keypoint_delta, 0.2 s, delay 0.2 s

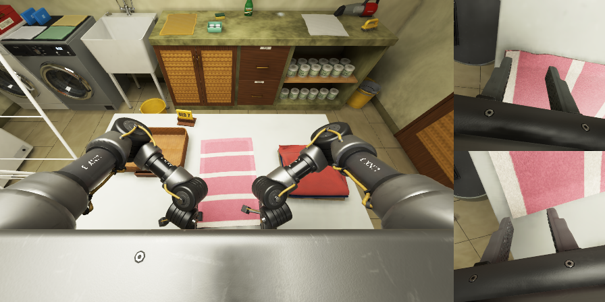R 147 733 131, 0 99 12, 0 -12 99, 45. L -133 729 128, 0 99 12, 0 -12 99, 45. Base. Head 0 58. Camera 789, 0 85 53, 100 0 0

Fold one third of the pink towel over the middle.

R499455516502498491502503491 L500455515499503491499498490
